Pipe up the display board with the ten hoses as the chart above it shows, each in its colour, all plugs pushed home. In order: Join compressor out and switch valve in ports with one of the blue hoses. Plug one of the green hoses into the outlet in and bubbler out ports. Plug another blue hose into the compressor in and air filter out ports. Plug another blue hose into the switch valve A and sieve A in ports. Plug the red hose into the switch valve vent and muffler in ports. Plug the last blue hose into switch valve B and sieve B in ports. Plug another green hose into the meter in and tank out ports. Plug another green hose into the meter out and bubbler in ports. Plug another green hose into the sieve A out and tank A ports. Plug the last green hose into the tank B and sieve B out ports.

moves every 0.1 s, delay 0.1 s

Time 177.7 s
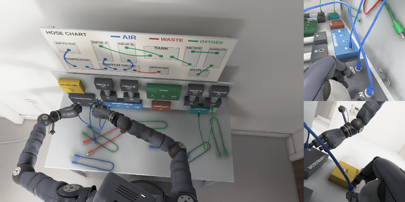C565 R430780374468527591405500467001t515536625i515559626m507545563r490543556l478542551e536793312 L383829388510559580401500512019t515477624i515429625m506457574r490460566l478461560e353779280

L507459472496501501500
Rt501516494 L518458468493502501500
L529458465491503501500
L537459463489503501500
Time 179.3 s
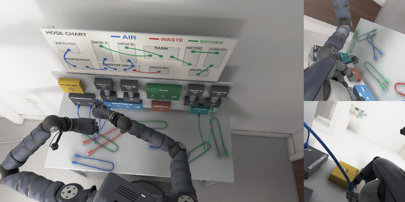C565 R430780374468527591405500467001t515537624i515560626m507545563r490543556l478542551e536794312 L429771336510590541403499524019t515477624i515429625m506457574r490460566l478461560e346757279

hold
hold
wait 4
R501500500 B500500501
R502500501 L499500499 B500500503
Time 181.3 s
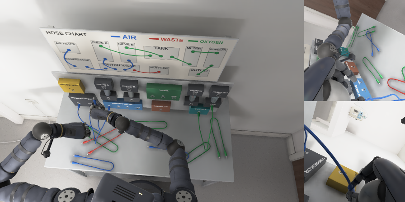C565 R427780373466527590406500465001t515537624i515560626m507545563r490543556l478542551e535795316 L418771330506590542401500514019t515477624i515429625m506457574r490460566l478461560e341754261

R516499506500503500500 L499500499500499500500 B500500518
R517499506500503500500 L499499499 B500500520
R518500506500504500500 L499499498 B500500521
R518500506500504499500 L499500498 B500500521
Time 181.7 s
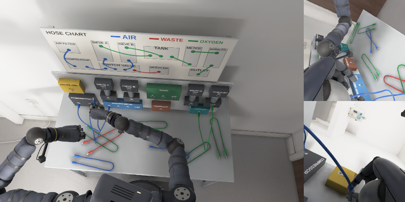C565 R426780372465527590407499464001t515537624i515560626m507545563r490543556l478542551e534796319 L411771325503591542400500507019t515477624i515429625m506457574r490460566l478461560e339753252

R519500506500504499500e510504495 L499500499 B500500522
R521499507500504500500 L499500499 B500500523
R522500508500505500500 B500500523
R522500508500505500500 L499500499500499500500 B500500524
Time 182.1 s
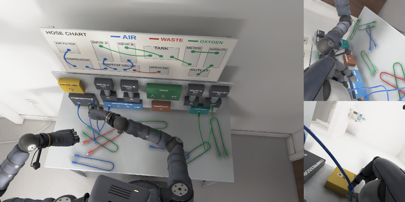C565 R425780372465527590407500464001t515537624i515560626m507545563r490543556l478542551e533798321 L405771320500590543400500500019t515477624i515429625m506457574r490460566l478461560e338752241

R522500508500505500500 B500500524
R522500508500505500500 L499500499 B500500524
R523500508500505500500 B500500525
R524500508500505500500 B500500525
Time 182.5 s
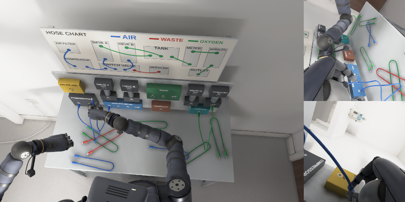C565 R424780372465527590407500464001t515537624i515560626m507545563r490543556l478542551e533799323 L399771315497590542400500493019t515477624i515429625m506457574r490460566l478461560e338752233

R524500508500505500500 B500500525
R524500509500505500500 B500500525
R524500509500505500500 B500500525
R524500508500505500500 B500500525
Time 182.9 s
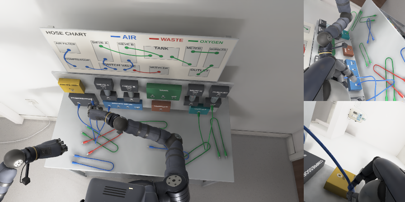C565 R424780372465527590407500463001t515537624i515560626m507545563r490543556l478542551e533800327 L392771308493590542401500485019t515477624i515429625m506457574r490460566l478461560e338751219

R524500508500505500500 B500500525
R524500508500505500500 B500500524
R524500509500505500500 B500500523
R524499509500505500500 L501500501 B500500523
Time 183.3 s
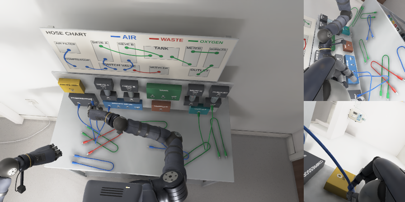C565 R424780372465527590407500463001t515537624i515560626m507545563r490543556l478542551e533801329 L387771302491590542402500478019t515477624i515429625m506457574r490460566l478461560e339751211

R523500508500505500500 B500500523
R522500508500505500500 B500500522
R521500508500504500500 B500500522
R521500507500504500500 L501500501 B500500521
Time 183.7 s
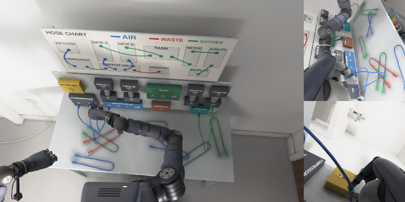C565 R425780372465527590407500464001t515537624i515560626m507545563r490543556l478542551e534801331 L382771296488590541404500472019t515477624i515429625m506457574r490460566l478461560e340752202

R521500507500505500500e513502496 B500500520
R521500507500505499500e513502496 L501500502500501500500 B500500519
R520500508500504499500e514501496 L501499502 B500500518
R518499507500504500500e514500497 B500500517
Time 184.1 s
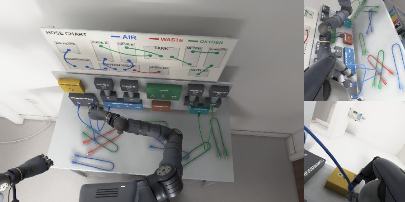C565 R425780372466527590407500464001t515537624i515560626m507545563r490543556l478542551e534801333 L379771290486590540406500466019t515477624i515429625m506457574r490460566l478461560e343753193

R517500506500504500500e514500497 L502500501 B500500515
R517500505500503500500e513499497 L502500502500501500500 B500500514
R516499505500503500500 L502500502 B500500513
R514500505500503500500 L501500502 B500500513
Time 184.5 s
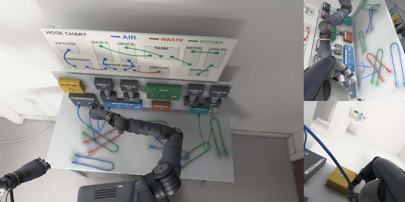C565 R426780372466527590406500465001t515537624i515560626m507545563r490543556l478542551e535801335 L377771286484590540407500463019t515477624i515429625m506457574r490460566l478461560e344754189

R512500505500503500500 B500500511
R511500504500503500500 L501500501 B500500510
R511500504 L502500502500501500500 B500500508
R510500504500502500500 L502500503 B500500507
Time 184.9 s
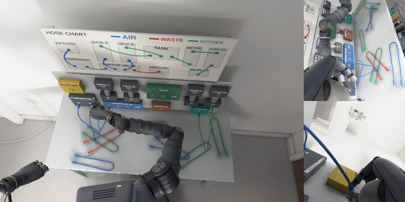C565 R427780373467527590406500465001t515537624i515560626m507545563r490543556l478542551e535801335 L375771283483590539408500460019t515477624i515429625m506457574r490460566l478461560e345754186

R509500503 L501500503 B500500505
R507500502500501500500 L501500502 B500500504
R506500502500501500500 L501500502500501500500 B500500503
R505500501 L501500502
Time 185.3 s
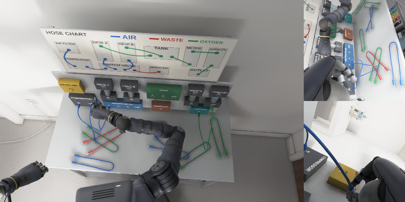C565 R429780373467527591406500466001t515537624i515560626m507545563r490543556l478542551e537800336 L375771283483590539409500459019t515477624i515429625m506457574r490460566l478461560e345756186

R503500501500501500500 L501500502
R503500502 L502500503499501500500
hold
L500500501500500500500
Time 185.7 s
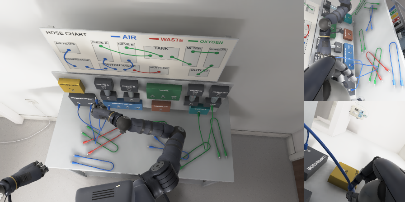C565 R430780374468527591406500467001t515537624i515560626m507545563r490543556l478542551e538800336 L375771284483591539408500460019t515477624i515429625m506457574r490460566l478461560e344757188

hold
hold
hold
hold
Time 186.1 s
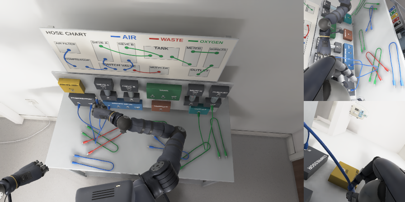C565 R430780374468527591406500467001t515537624i515560626m507545563r490543556l478542551e538800336 L375771284483591539408500460019t515477624i515429625m506457574r490460566l478461560e344757188

hold
hold
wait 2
R497496502499498501500
R493490504497495503500
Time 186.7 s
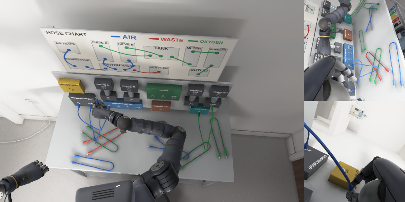C565 R430780374468527591406500466001t515537624i515560626m507545563r490543556l478542551e538799336 L375771284483591539408500460019t515477624i515429625m506457574r490460566l478461560e344757188

R487482507495491504500
R482475510493487506500
R475470512490486506500t501517493i503482493
R469469513488487505500t502520492i504479492
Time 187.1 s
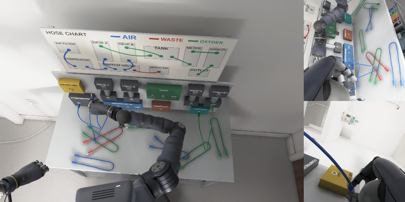C565 R423772377453532582412490454001t515537624i515560626m507545563r490543556l478542551e535790344 L375771284483591539408500460019t515477624i515429625m506457574r490460566l478461560e344757188

R464475511487492502500t502523490i504476490
R461486508487499499500t503526489i505473489
R460500502489507494500t504528487i502470486
R462510498490515490500t508530486i503467484
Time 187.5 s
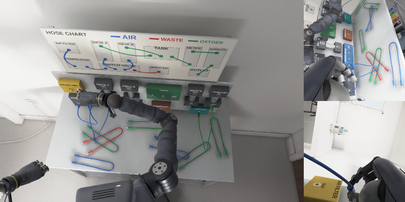C565 R409764381446544572416480449000t512538623i519559627m507545563r490543556l478542551e523784350 L375771284483591539408500460019t515477624i515429625m506457574r490460566l478461560e344757188

R465520495491522488500i506467484
R469525494492525487500
R474525494493525488500i506468484
R480522495494522491500
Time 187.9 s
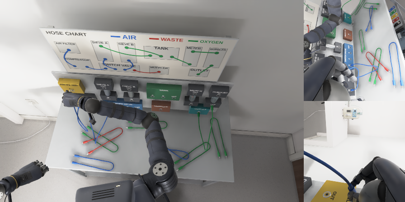C565 R393773379480562576402492481000t512538624i516559627m507545563r490543556l478542551e492782347 L375771284483591539408500460019t515477624i515429625m506457574r490460566l478461560e344757188

R487517496495516494500
R493511498497511496500
R498506499t508527487i505471486
R500502499500502499500t507520492i503479492m500500499
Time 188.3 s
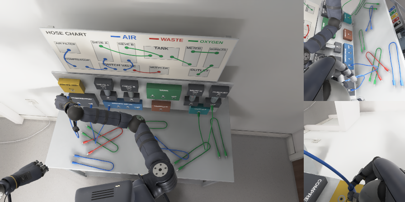C565 R389780378502568573400500503000t512538624i516559626m507545563r490543556l478542551e483781344 L375771284483591539408500460019t515477624i515429625m506457574r490460566l478461560e344757188

Rt507515495i502484495
hold
hold
Rt501515495i503483494
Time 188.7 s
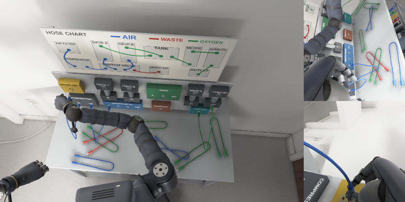C565 R389780378503568574400500504000t518537624i515560627m507545562r490543556l478542551e482781343 L375771284483591539408500460019t515477624i515429625m506457574r490460566l478461560e344757188

hold
hold
hold
hold
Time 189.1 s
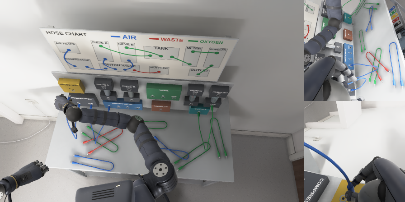C565 R389780378503568574400500504001t517536624i516559627m507545562r490543556l478542551e482781343 L375771284483591539408500460019t515477624i515429625m506457574r490460566l478461560e344757188

hold
hold
hold
Rt500516494m500500501
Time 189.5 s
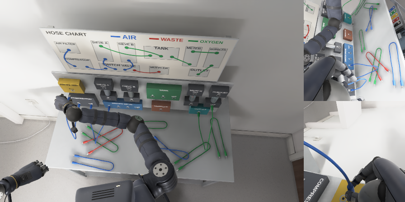C565 R389780378503568574400500504001t517536624i516559627m507545562r490543556l478542551e482781343 L375771284483591539408500460019t515477624i515429625m506457574r490460566l478461560e344757188

hold
hold
hold
hold
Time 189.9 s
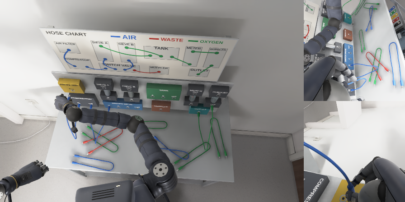C565 R389780378503568574400500504001t517537624i516560627m507545563r490543556l478542551e482781343 L375771284483591539408500460019t515477624i515429625m506457574r490460566l478461560e344757188

hold
hold
R500500501
R500504504498498501500
R500508507497496501500
